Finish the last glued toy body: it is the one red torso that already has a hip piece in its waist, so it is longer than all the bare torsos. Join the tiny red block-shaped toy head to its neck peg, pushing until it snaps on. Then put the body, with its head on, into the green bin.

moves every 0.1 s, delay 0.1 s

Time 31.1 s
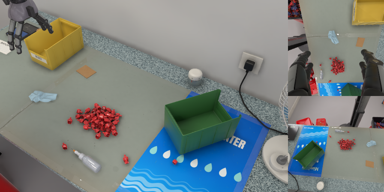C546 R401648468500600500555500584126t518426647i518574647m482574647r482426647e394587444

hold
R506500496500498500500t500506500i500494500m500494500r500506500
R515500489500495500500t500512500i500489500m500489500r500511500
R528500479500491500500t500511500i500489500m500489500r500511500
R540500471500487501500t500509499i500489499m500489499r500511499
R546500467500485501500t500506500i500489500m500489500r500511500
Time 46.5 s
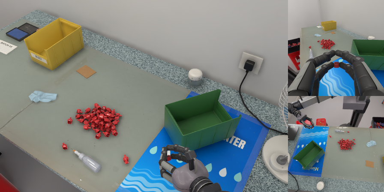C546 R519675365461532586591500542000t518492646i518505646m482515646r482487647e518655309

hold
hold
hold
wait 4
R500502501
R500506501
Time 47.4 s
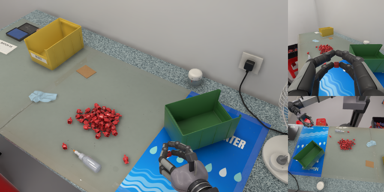C546 R519672365462527589592500539000t518492646i518505646m482515646r482487647e517656308

R500511500e499511500
R500517500e499516500
R500522500e499520500
R500527500e498522501
R500529500e498522501
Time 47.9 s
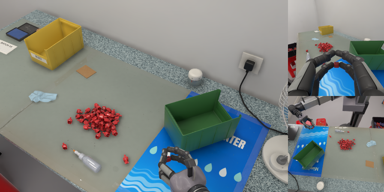C546 R519682365462528588592500539000t518492646i518505646m482515646r482487647e517665309

R500529500e498522501
R500526500e499522500
R500526500e499522500
R500525500e499522500
R500526500e499522500
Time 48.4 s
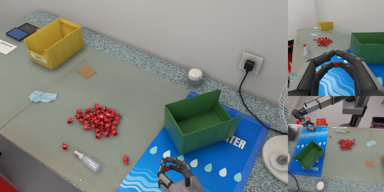C546 R519695366463529588592500539000t518492646i518505646m482515646r482487647e517677309

R500525500e499522500
R500525500e499522500
R500525500e499522500
R500525500e499522500
R500525500e499522500
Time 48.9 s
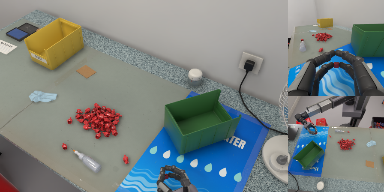C546 R519708366463529588592500539000t518492646i518505646m482515646r482487647e517690309

R500524500e499522500
R500522500i500497498e499522499
R500517500e499520499
R500511500e499513499
Ri500497499
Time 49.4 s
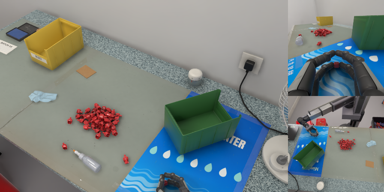C546 R519718366462527589592500539000t518492646i518505646m482515646r482487647e517701308

R500500500
hold
Ri500496498
hold
Rm500495498
Rt500497500i500503500m500499499r500501499
Rt500489501i500512501m500505500r500494500
Rt500485501i500518501m500509500r500489500
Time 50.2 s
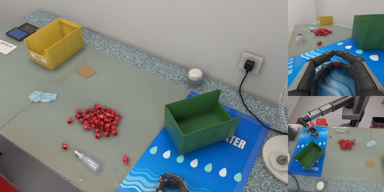C546 R519718366462527588592500539003t518489646i518508646m482516646r482486646e517701308

Rt500487500m500509500r500489500
Rt500493500m500506500r500493500
hold
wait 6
R500500499
hold
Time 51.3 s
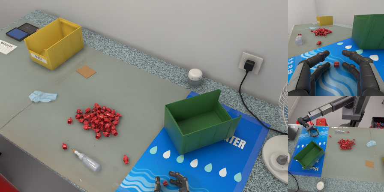C546 R519718365462527588592500539032t518476647i518524647m482524646r482476647e517701308

hold
hold
R500499500
R500494500e499494500
R500488500e499487500
R500482500e499482500
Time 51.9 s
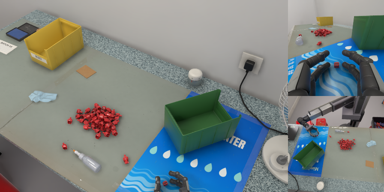C546 R519715365462527589592500539032t518476647i518524647m482524646r482476647e517698308

R500478500e499480500
R500473500e499478499
R500471500e499477499
R500475500e499478500
R500475500e499478500
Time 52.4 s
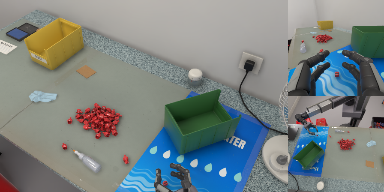C546 R519702365462526589592500539032t518476647i518524647m482524646r482476647e517686308

R500476500e499478500
R500475500e499478500
R500475500e499478500
R500476500e499478500
R500476500e499478500
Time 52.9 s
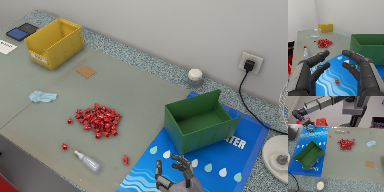C546 R519690365462526589592500539032t518476647i518524647m482524646r482476647e517674308

R500475500e499478500
R500476500e499478500
R500476500e499478500
R500475500e499478500
R500476500e499478500
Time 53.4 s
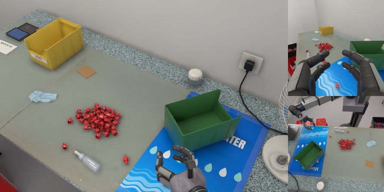C546 R519677365462526589592500539032t518476647i518524647m482524646r482476647e517661308

R500481500e499478500
R500486500e499482501
R500492501e499491500
hold
R500501500
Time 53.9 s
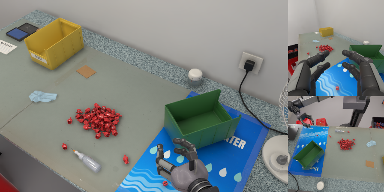C546 R519671365462527589592500539032t518476647i518524647m482524646r482476647e517654308

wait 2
R500501500499500500500
R500510501495500498500
R499521502490500495500
R498532504484500493500
R498540505479500491500
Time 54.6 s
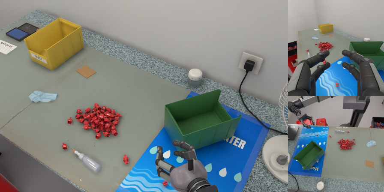C546 R519677366464538585592500539032t518476647i518524647m482524646r482476647e516654312

R498543505477500490500
R497542505477500490500
R498539505477501490500
R498536506476500490500
R497532506476500490500
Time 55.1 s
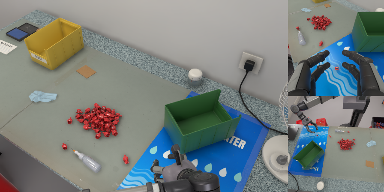C546 R518700368474575561592500539032t518476647i518524647m482524646r482476647e509654327

R498528505477500490500
R498524505477500490500
R498519505478500490500
R498512504482500492500
R499507502486500494500
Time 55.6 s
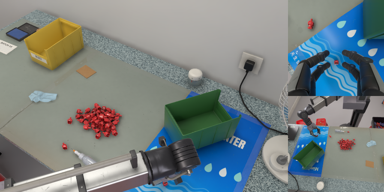C546 R517713370490596525592500539032t518476647i518524647m482524646r482476647e499654347

R500503501
R500500501498500499500
hold
hold
hold
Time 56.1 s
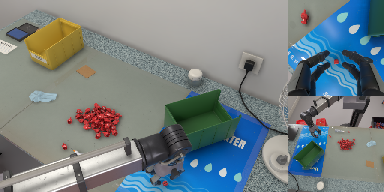C546 R517715370493599516592500539032t518476647i518524647m482524646r482476647e498654351

R499503500
R499508500e500508500
R500513500e500513500
R501513500e501513500
R500508500e500508500
hold
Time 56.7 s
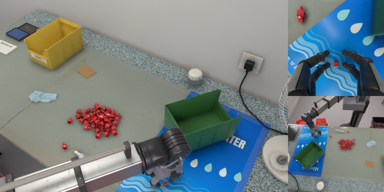C546 R517720370493599516592500539032t518476647i518524647m482524646r482476647e498659351

R500500500
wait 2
Rt500502500i500498500m500499500r500501500
Rt500505500i500495500m500496500r500505500
Rt500505500
Rt500505500i500495500m500496500
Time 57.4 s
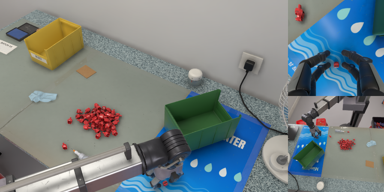C546 R517720370493599516592500539024t518480647i518520647m482522646r482479646e498659351

Rt500505500i500495500m500496500r500505500
Rt500505500i500495500m500496500
Rt500505500i500495500m500496500r500504500
Rt500505500i500495500m500496500r500505500
Rt500505500i500495500m500496500
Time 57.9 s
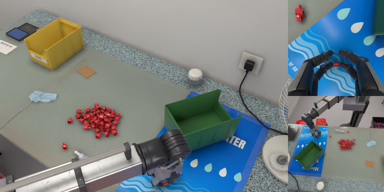C546 R517720370493599516592500539010t518488647i518513647m482516646r482485646e498659351

Rt500505500i500495500m500496500r500505500
Rt500505500i500495500m500501500r500501500
Rt500505500i500495500m500501500r500500499
Rt500502500i500497500m500499500r500502500
Rt500503498i500495497m500493498r500507498
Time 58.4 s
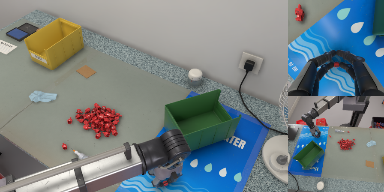C546 R517720370493599516592500539000t518494647i518508647m482516647r482486647e498659351

Rt500506496i500490494m500487495r500513495
Rt500508495i500488493m500485494r500515494
Rt500502499i500497499m500494498r500505498
hold
R500499499504500502500
R501496498509500504500t500502499
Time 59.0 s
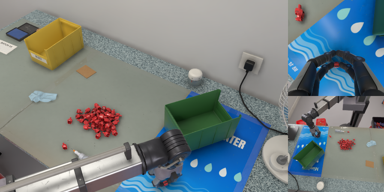C546 R517719370492598518592500539000t518494646i518507646m482515646r482488647e499659350

R501491497515500506500
R502485496520500508500
R502480495522500510500
R502476495522500510500
R502471496523500510500
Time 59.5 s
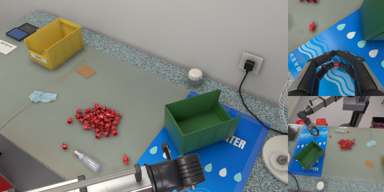C546 R518711369479584550592500539000t518494646i518507646m482515646r482488647e506659332

R502467495524500510500
R502463495524500510500
R502461495523500510500
R503457495523500511500
R502456495523500510500
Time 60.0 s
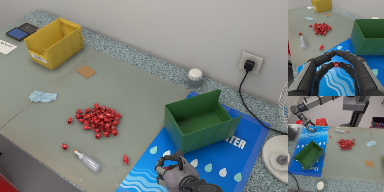C546 R518690367466550580592500539000t518494646i518507646m482515646r482488647e514659315

R501461496519500508500
R501469498515500507500
R501482499509500504500
R500493500
hold
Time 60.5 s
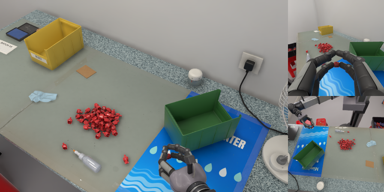C546 R519676366463528589592500539000t518494646i518507646m482515646r482488647e517659309

hold
hold
R500502500
R500508500e500508500
R500514500e500514500
R500520500e500519500
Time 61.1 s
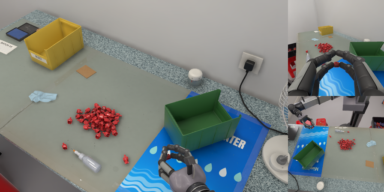C546 R519679366463528589592500539000t518494646i518507646m482515646r482488647e517662309

R500525500e500522501
R500530500e499523501
R500529500e499523501
R500524500e500522500
R500525500e500522500
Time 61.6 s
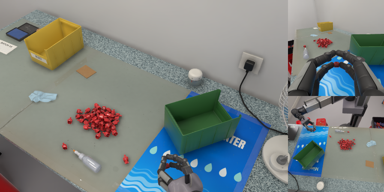C546 R519692366463529588592500539000t518494646i518507646m482515646r482488647e517674309

R500525500e500522500
R500525500e500522500
R500524500e500522500
R500524500e500522500
R500525500e500522500
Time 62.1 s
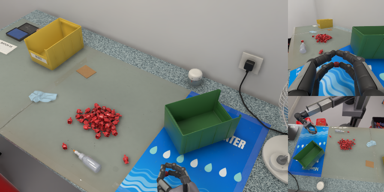C546 R519705366463529588592500539000t518494646i518507646m482515646r482488647e517687309

R500525500e500522500
R500526500e500522500
R500523500e500522500
R500518500e500522499
R500511500e500515499
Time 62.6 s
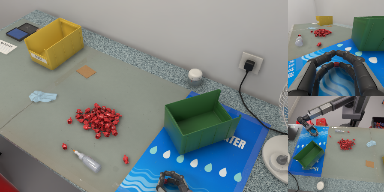C546 R519717366463528589592500539000t518494646i518507646m482515646r482488647e517699309

R500505500e500506500
R500500500
hold
hold
hold
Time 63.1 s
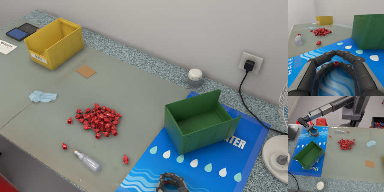C546 R519718366463527589592500539000t518494646i518507646m482515646r482488647e517701309

Rt500502499m500495498
Rt500497500i500502499m500499499r500501499
Rt500488501i500511501m500505500r500494500
Rt500483501i500516501m500508500r500489500
Ri500515501m500509500r500489500
Rm500508500r500490500
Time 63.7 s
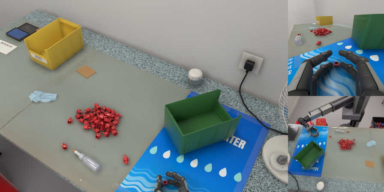C546 R519718366463528589592500539026t518478647i518520647m482521646r482480646e517701309

Rm500506501r500493500
Rr500495500
hold
Rm500501500
hold
Rr500500501
Rm500499500r500501501
R500499500
R500494500r500502500e500494500
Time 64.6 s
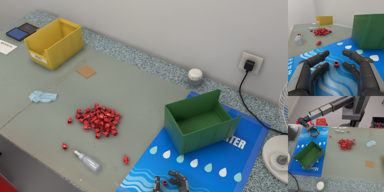C546 R519718366463527589592500539032t518476647i518524647m482526647r482473647e517701309

R500488500m500499500r500502500e500487500
R500484500m500499500e500483500
R500487500m500499500r500502500e500487500
R500493500
hold
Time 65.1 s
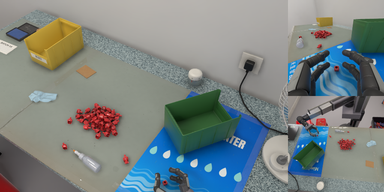C546 R519712366463528589592500539032t518476647i518524647m482524647r482476647e517695309

hold
hold
R499500501
R492499506500501500500
R483499511500503501500
R472498518500504501500
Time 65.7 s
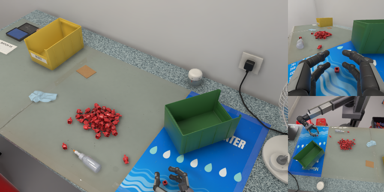C546 R517712368464527589593500538032t518476647i518524647m482524647r482476647e512695311

R465498523501505500500
R461497526501506500500
R460497526501506500500
R461498525501505500500
R463498524501505500500
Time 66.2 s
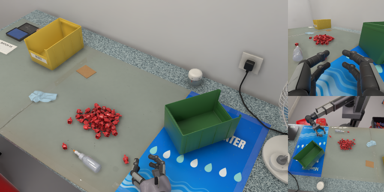C546 R497711381472525593596500529032t518476647i518524647m482524647r482476647e488695320

R470498520501504501500
R478498514501503501500
R489499507
hold
hold
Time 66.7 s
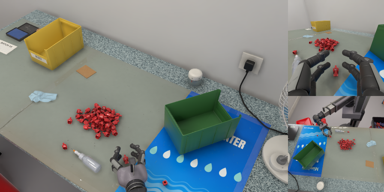C546 R486710389477524594597501523032t518476647i518524647m482524647r482476647e475695324

hold
R500500500
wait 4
R500501500
R500502500
R500503500
R500503500
R500503500
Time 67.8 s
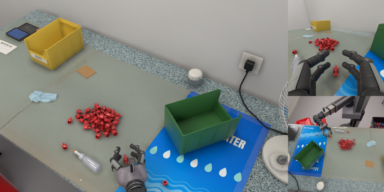C546 R486711389477524594597501524032t518476647i518524647m482524647r482476647e476696324

R500504500
R500504500
R500505500
R500505500
R500505500e500504500
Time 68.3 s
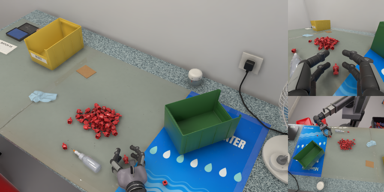C546 R486713389477524594597501524032t518476647i518524647m482524647r482476647e476698324

R500505500e500505500
R500506500e500505500
R500505500e500504500
R500505500e500504500
R500505500e500504500
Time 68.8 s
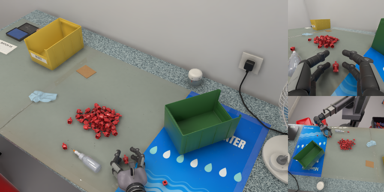C546 R486715389477524594597501524032t518476647i518524647m482524647r482476647e476700324

R500505500e500504500
R500505500e500504500
R500504500e500503500
R500503500e500503500
R500503500e500503500
